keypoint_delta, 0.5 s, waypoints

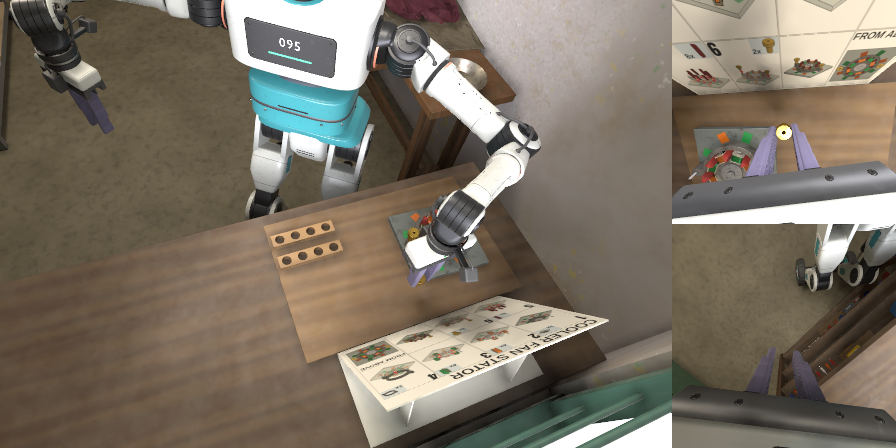R -493 708 678, 0 100 0, 84 0 -54, 32. L 244 793 354, 0 100 0, -91 0 -42, 27. Base. Camera 900, 6 85 52, 100 -8 0

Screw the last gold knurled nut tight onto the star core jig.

R500500500 L586462587540500502462499503 B500500500
